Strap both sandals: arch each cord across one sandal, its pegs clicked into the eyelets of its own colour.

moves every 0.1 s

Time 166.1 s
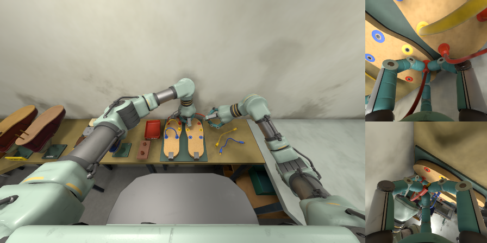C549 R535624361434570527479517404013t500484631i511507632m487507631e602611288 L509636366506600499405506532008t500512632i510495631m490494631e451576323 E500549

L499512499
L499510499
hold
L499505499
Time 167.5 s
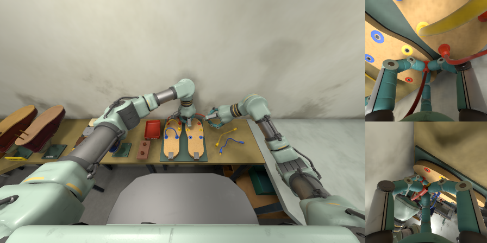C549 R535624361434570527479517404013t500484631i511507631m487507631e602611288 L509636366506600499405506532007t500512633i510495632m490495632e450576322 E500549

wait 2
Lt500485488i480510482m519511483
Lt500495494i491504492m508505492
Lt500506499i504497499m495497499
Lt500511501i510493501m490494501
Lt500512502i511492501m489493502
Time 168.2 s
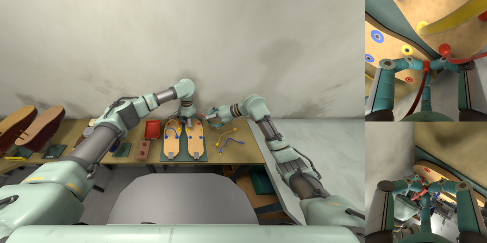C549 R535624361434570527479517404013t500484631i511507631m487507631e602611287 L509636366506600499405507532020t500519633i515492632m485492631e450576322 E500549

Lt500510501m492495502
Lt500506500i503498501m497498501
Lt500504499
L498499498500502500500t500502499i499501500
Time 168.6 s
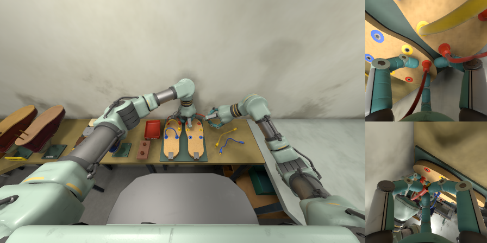C549 R535624361434570527479517404013t500484631i511507631m487507631e602611287 L509636366506600499405507532033t500526633i520488633m480488633e450576322 E500549

L498499498500505500500t500500499
L499496499500507500500t500499500m501500500
L500490500500506499500
L501481501500504499500t500498501
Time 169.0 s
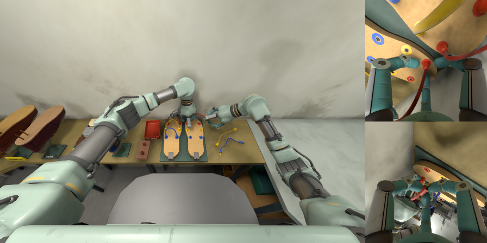C549 R535624361434570527479517404013t500484631i511507631m487507631e602611287 L509634366507600498408507539032t500526632i520489633m480488633e451576322 E500549

L500474501t500498500
R493501500500497504500 L500467501500501500500t500498500
R481505504498493509500 L500463500
R470509506497490513500 L500463500500500496500t500499500
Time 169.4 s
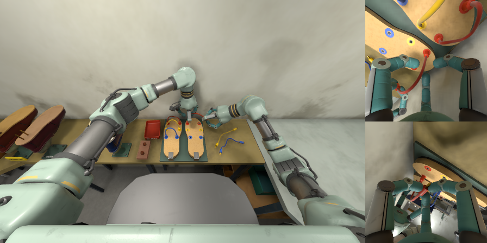C549 R531625362428566522483514402013t500484631i511507631m487507631e600612288 L510623367507600498409507540030t500524632i520489633m480488633e451569324 E500549

R465511508497488515500 L498467499500500489500
R470509507498490513500 L496475499500500487500
L496485499
R493499500
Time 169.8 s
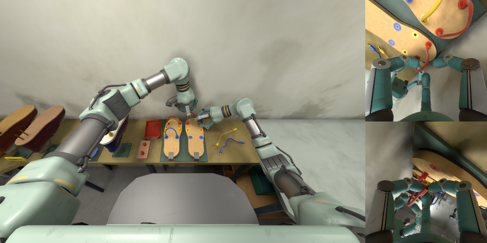C549 R522628364417555512493510401013t500484631i511507631m487507631e591615292 L510615367519598498410518540030t500523632i520489633m480488633e444567324 E500549

L501497498500500499500
R506498499501501499500
R516498500503501499500
R524497501505502498500
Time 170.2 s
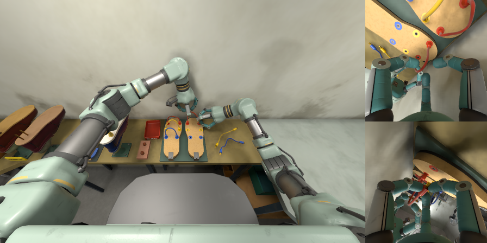C549 R525627364418556514492512401013t500484631i511507631m487507631e592615291 L510615367519598498410519540030t500523632i520489633m480488633e444567324 E500549

R528496500506502498500e511500492 L498499499
R522496500505502498500
R513498499
hold
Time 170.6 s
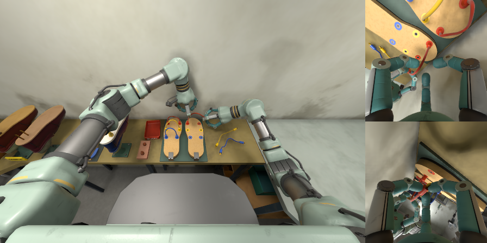C549 R533627365419556518490518402013t500484631i511507631m487507631e596615288 L510615367519598498410519540030t500523632i520489633m480488633e444567324 E500549

hold
hold
Rt500502499i500498500m500499500
Rt500501500i499500500m501500500
Rt500498500i501501500m499501500
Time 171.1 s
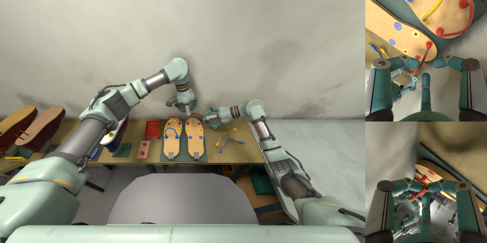C549 R533627365419556518490518402014t500484632i511507632m487508632e596615288 L510615367519598498410519540030t500523632i520489633m480488633e444567324 E500549

Rt500497500i503501500m497501500
Rt500496500i504502500m496502500
Rt500492500i510505500m492504500
Ri509505501m492504501
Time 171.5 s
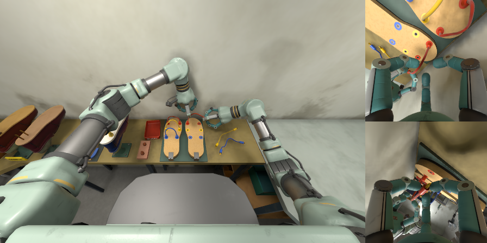C549 R533627365419556518490518402022t500479632i515509632m483509632e596615288 L510615367519598498410519540030t500523632i520489633m480488633e444567324 E500549

Ri508504501
Rm497502501
hold
Rt500499501m499501500
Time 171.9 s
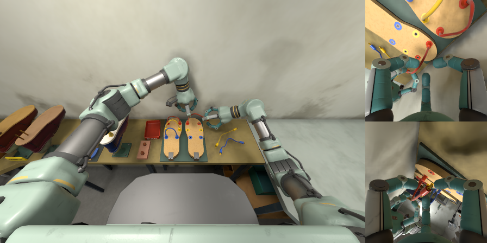C549 R533627365419556518490518402036t500474632i522513632m478513632e596615288 L510615367519598498410519540030t500523632i520489633m480488633e444567324 E500549

hold
R504495498 L500496497501501499500
R512489495501501500500 L502491494502502497500
R522484492502503500500 L508486491503503494500
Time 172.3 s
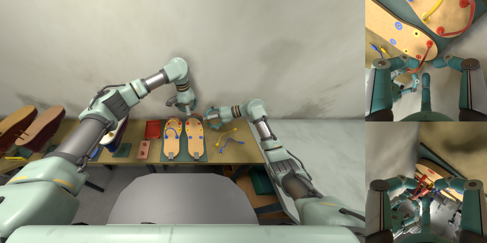C549 R535626364419556519490518402037t500473633i523513632m477513632e598614287 L510614367521598499411519541030t500523632i520489633m480488633e443567324 E500549

R528483487502504501500 L517482488504505491500
R528486484503506501500 L529483490505506487500
R524492483504507502500 L540486495506506484500
R518498484504507502500 L544494503506506482500
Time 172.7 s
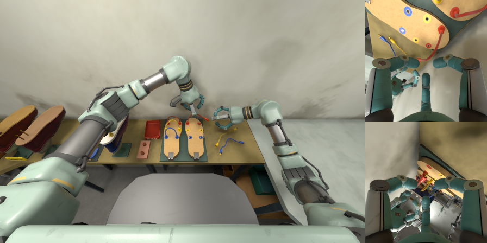C549 R545621360420554527482521404037t500473633i523513632m477513632e606614280 L520608364535594503417529548030t500523632i520489633m480488633e443569324 E500549

R512501487503506502500 L540502511506506483500
R507501491502505501500 L528506514505505486500
R503500495 L514504509
R500499497
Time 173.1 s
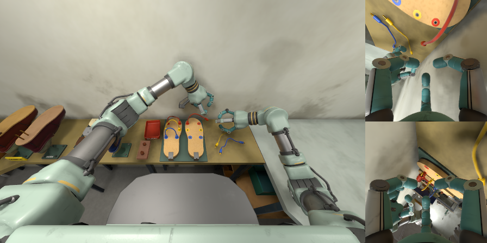C549 R548622357421552533476524406037t500473633i523513632m477513632e608617273 L532609368551586505427540555030t500523632i520489633m480488633e449576322 E500549

hold
hold
hold
hold
hold
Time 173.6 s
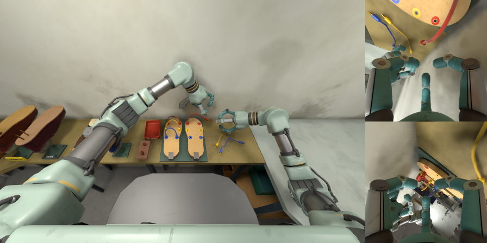C549 R549622356421552533476524406037t500473633i523513632m477513632e609617272 L533609369551586506427540555030t500523632i520489633m480488633e449576322 E500549

R499499499
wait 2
R499499499 L502503494504505500500
L505509489508511501500
L505514487510514501500
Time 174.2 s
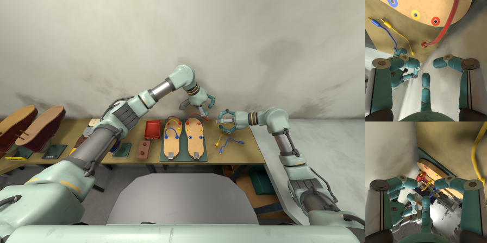C549 R549622356421552533476524406037t500473633i523513632m477513632e609617272 L534612367551586507431536564030t500523632i520489633m480488633e449578322 E500549

L503517489509513501500e503520493
L500520492506508500500
L498521495503504500500
L496522497
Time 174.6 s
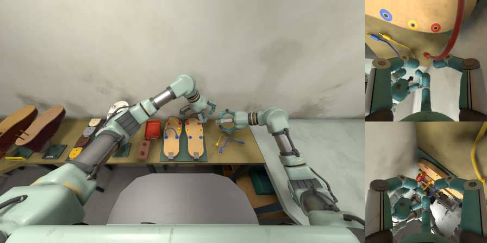C549 R549622356421552533476524406037t500473633i523513632m477513632e609617273 L534620364551586507438531572030t500523632i520489633m480488633e449585319 E500549

L495521497
L497514497
L498506498
hold
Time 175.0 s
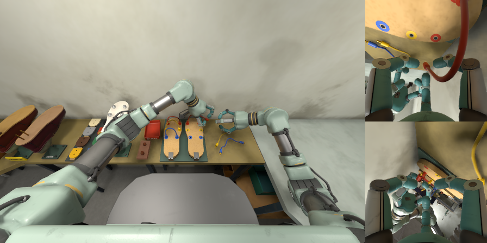C549 R549622356421552533476524406037t500473633i523513632m477513632e609617273 L534625364551586508438531572030t500523632i520489633m480488633e448589318 E500549

hold
hold
L503502500t500495500i496502500m504503500
L507505501499499500500
L507505500i496502500m505503500
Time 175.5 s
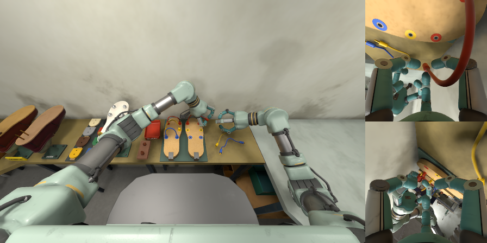C549 R549622356421552533476524406037t500473633i523513632m477513632e609617273 L535626364551586507438531572023t500519632i517490633m483490633e450589318 E500549

Lt500496500i496503500m505503500
Li496503500m505503500
Lt500496500i496503500m505503500
Lt500496500i496502500m505503500
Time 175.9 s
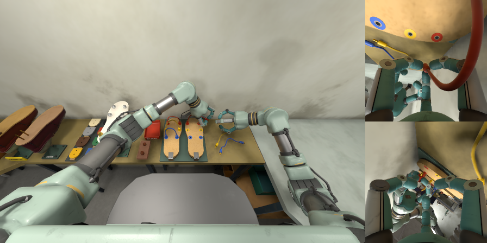C549 R549622356421552533476524406037t500473633i523513632m477513632e608617273 L536627364551586507437531571013t500515633i513493633m489493633e451589318 E500549

Lt500496500i495502500m505503500
Lt500500499i499500500m501501499
Lt500495496i491505493m509505492
Lt500489491i484509485m517509484
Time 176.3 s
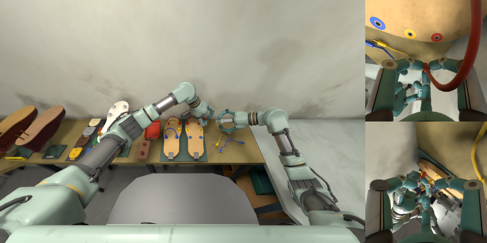C549 R549622356421552533476524406037t500473633i523513632m477513632e608617273 L536627364551586507437531571009t500514632i511494632m490495633e451589318 E500549

Lt500484488i479512480m522512479
Lt500486490m521511480
hold
hold
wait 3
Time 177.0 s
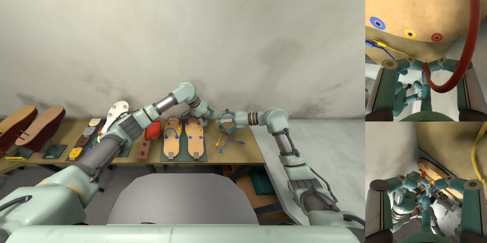C549 R549622356421552533476524406037t500473633i523513632m477513632e608617273 L536627364551586507437531571008t500512631i511494632m491495632e451589318 E500549

L496498500499500507500
L493497501499501515500
L490496502499501521500
L487497502499500522500
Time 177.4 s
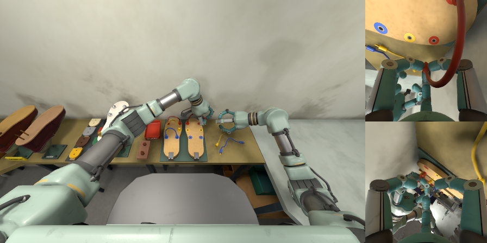C549 R549622356421552533476524406037t500473633i523513632m477513632e609617272 L534627365538592506434523572008t500512631i511494632m491495632e455583320 E500549

L486499502499500522500
L485501502499500522500
L487505502499501523500
L490508501498500521500
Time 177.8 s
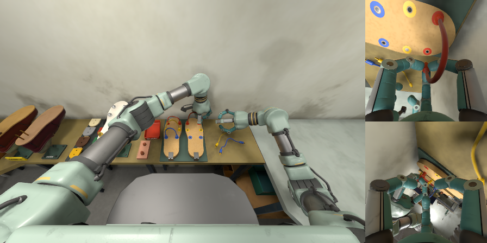C549 R549622356421552533476524406037t500473633i523513632m477513632e609617272 L528628366510599504430505571008t500512631i511494632m491495632e465574321 E500549

L494506500499500514500
L496502498500500507500
hold
L498498498
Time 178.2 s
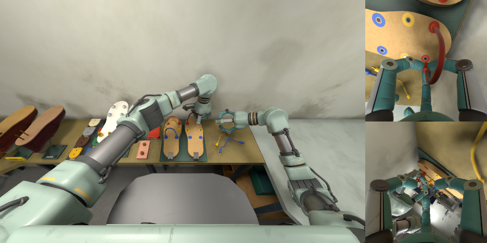C549 R548622356421552533476524406037t500473633i523513632m477513632e608617273 L526630366497600503430496572008t500512631i511494632m491495632e472572320 E500549

Lt500487492i479511481
hold
hold
hold
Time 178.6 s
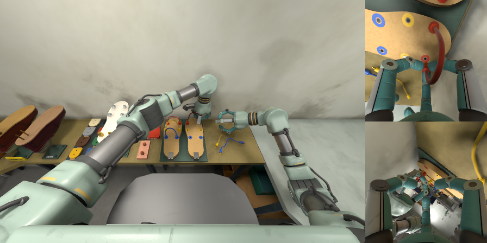C549 R548622356421552533476524406037t500473633i523513632m477513632e608617273 L526630367497600503430496572007t500512631i511494632m491495632e472572320 E500549

hold
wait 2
L499503498499500500500
L499507498
L499510498
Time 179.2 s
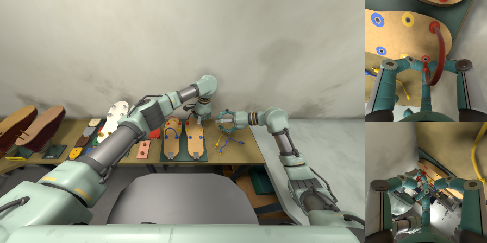C549 R548622356421552533476524406037t500473633i523513632m477513632e608617273 L526631366498600502430497572007t500512631i511494632m491495632e473573320 E500549

L499509498
L499508498i479511480m521510479
L498507498
L498504498
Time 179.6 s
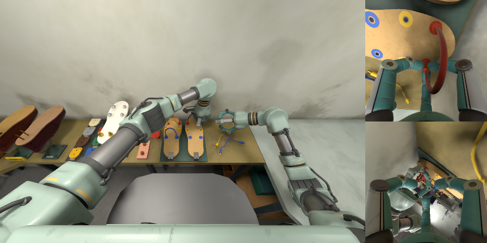C549 R548622356421552533476524406037t500473633i523513632m477513632e608617273 L526635367497600502430497572007t500512631i511494632m491495632e474574319 E500549

hold
hold
L499503498
L499507498
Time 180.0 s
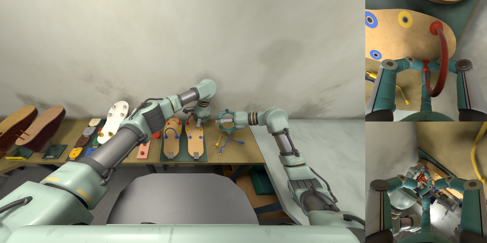C549 R548622357421552533476524406037t500473633i523513632m477513632e608617273 L526636367497600502430497572008t500512631i511494632m491495632e474575319 E500549

L499510498
L499511498
hold
Lt500487491i480511483m520512481
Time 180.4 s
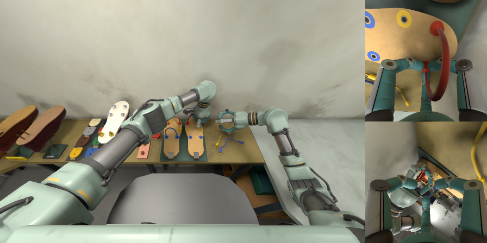C549 R549622357421552534476524406037t500473633i523513632m477513632e608617274 L527637367497600503430496572008t500512630i511494631m491495632e475576319 E500549

L499503498
L499499498
L499498498
hold
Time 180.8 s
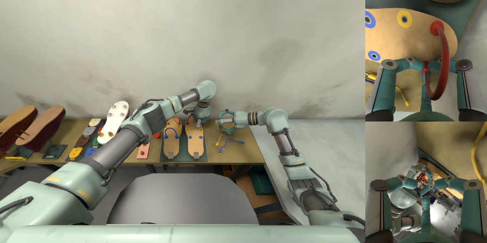C549 R548622357421552533476524406037t500473633i523513632m477513632e608617273 L526637367497600502430497572008t500512631i511494631m491495632e475575319 E500549

hold
hold
L499497498
hold
hold
L499498498
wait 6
Rt500502500i499499500m501500500 Lt500493495i489506492m511507491
Rt500504498i496498498m504498498 Lt500499500i499500500m501500500
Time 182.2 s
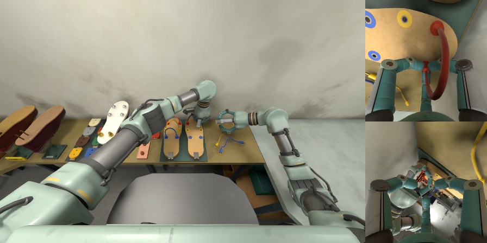C549 R548622356421552533476524406036t500474633i522513632m477513632e608617273 L526637366497600502430497572008t500512631i511494632m491495632e474575319 E500549

Rt500501500i499500500m501500500 Lt500502500i501499500m499499500
Rt500503499i497498499m503498499 Lt500503500i502499500m498498500
Rt500501501i499500501m501499501 Lt500504500i503498499m497498499
Rt500501500i498499500m502499500 Lt500509502i507496500m490495500
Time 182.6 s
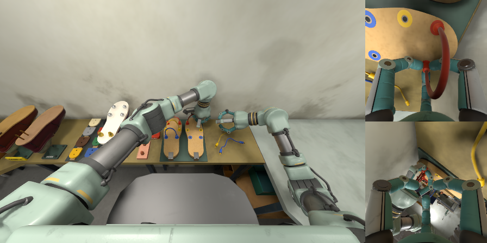C549 R548622356421552533476524406030t500477632i520512632m480512632e608617273 L526637366497600502430497572014t500516631i514493632m489493632e474575319 E500549

Ri500500501m501500501 Lt500509501i507496500m491495500
Rt500501499i498498499m502499499 Lt500505501i505497501
Rt500501500i501500500m500500501
hold
Rt500500501i501501501
hold
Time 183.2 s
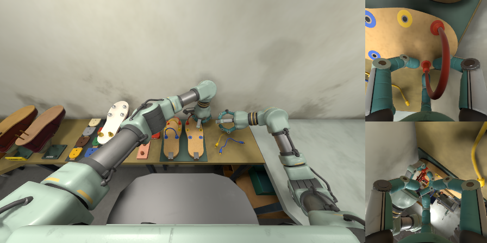C549 R548622356421552533476524406029t500478632i520511632m480512633e608617273 L526637366497600502430497572029t500522632i520489632m480489632e474575319 E500549

L499495498
L499490498
L499481499
L500472499500501500500
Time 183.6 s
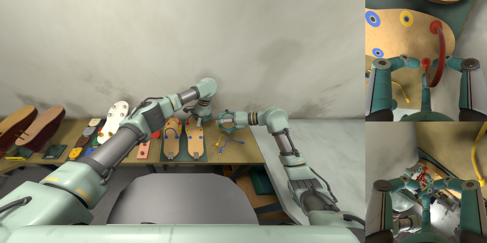C549 R548622356421552533476524406030t500477633i520512633m480512633e608617273 L527633367497600502430497572029t500522632i520489632m480489632e474574319 E500549

L501463500
L501458501
R499495497500499498500 L500455498500498499500
R498487495499498494500 L498455492499492499500
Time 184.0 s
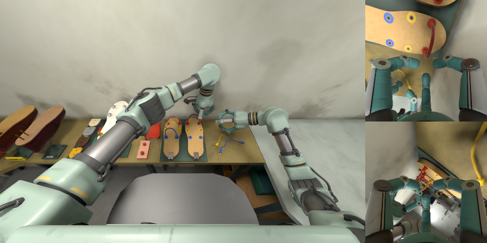C549 R548622356422553533477524406030t500477633i520512633m480512633e608617273 L527618367498600502430497571029t500522632i520489632m480488632e474566321 E500549

R499482493498497490500 L496457485497487498500
R502481491498496487500 L494459480494483497500
R508486491497494484500 L494464476492481495500
R513491491497493483500 L494471475490480495500
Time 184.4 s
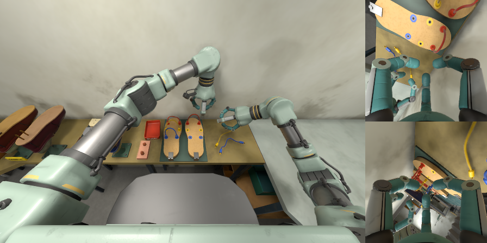C549 R550616353430567527486524404030t500477633i520512633m480512633e614608278 L526604360503600495416505554029t500522632i520489632m480488632e468558323 E500549

R517497493497493482500 L493479474488481495500
R520503495497494482500e508479513 L493487473487482494500
R523507497497494482500 L492493473487483494500
R525511499497494482500 L492498474486483494500
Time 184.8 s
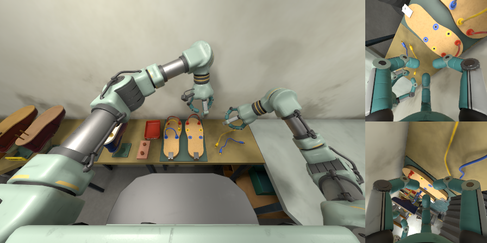C549 R559619352446582519499522403030t500477633i520512633m480512633e619600282 L524600350513597481407518532029t500522632i520489632m480488632e458555325 E500549

R527513501497493482500 L491502475486483494500
R528515503497493481500 L492505475486483494500
R527517505497494481500 L492507476486483495500
R525520507497494480500 L492509478486483495500
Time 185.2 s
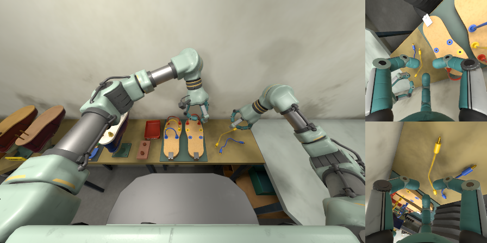C549 R570625353465593512512517402030t500477633i520512633m480512633e620594286 L522602341525592469404528507029t500522632i520489632m480488632e448560325 E500549

R523522509497494480500 L491510480487483495500
R521526511497493479500 L491511481487483495500
R518528513497493480500 L492511483488484496500
R513530513497494481500 L492510485489485496500
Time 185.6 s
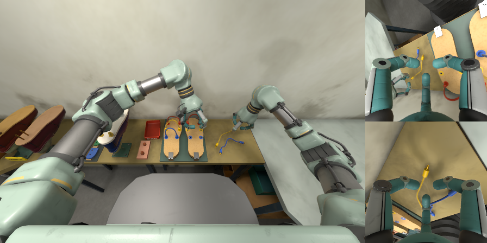C549 R578636358489599506524509403030t500477633i520512633m480512633e616593291 L520606334538584462407533482029t500522632i520489632m480488632e438567324 E500549

R508525510498496485500 L494507489492489497500
R503514505
R500503501500499497500
R500499499
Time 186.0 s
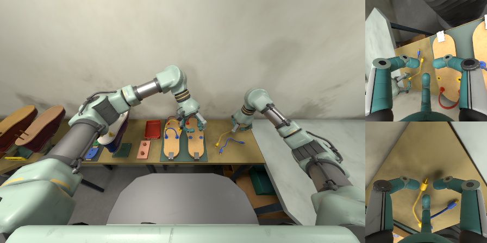C549 R580641360499600504528504404030t500477633i520512633m480512633e611595294 L519607332542581460410534473029t500522632i520489632m480488632e434571322 E500549

hold
hold
L498499499500500500500
hold
L498500499
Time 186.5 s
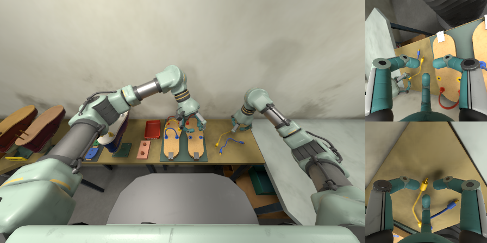C549 R580641360499600504528504404030t500477633i520512633m480512633e611595295 L519608332542581460410533473029t500522632i520489632m480488632e433571322 E500549

R499497499
hold
hold
hold
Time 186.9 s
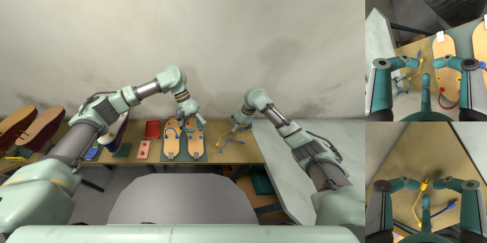C549 R580641360499600504528504404030t500477633i520512633m480512633e611595295 L519608332542581460410533473029t500522632i520489632m480488632e433571322 E500549

R499500499500496499500
R499502498500491498500e493507501
R499503498500488498500
R499504498500488498500
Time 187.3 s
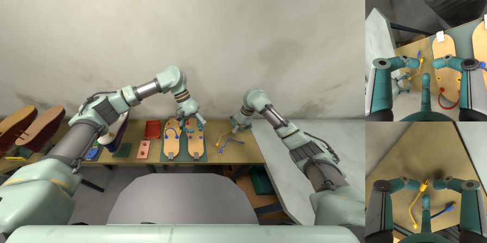C549 R580642360500600504538504408030t500477633i520512633m480512633e610596295 L519608332542581460410533473029t500522632i520489632m480488632e433571322 E500549

R499507498500492499500
R499512498
R499509499
R499504499 L499499499
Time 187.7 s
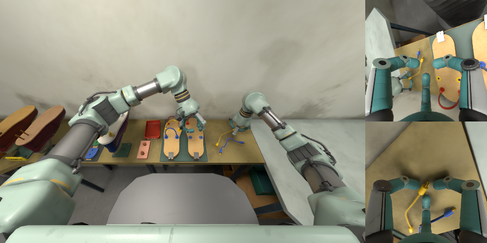C549 R580645360500600504543504410029t500477633i520512632m481512632e609598294 L519608333542581460410533473029t500522632i520489632m480488632e433571322 E500549

hold
Rm499500501
hold
Rt500504500i497498501m503498501
Rt500505500i496498501
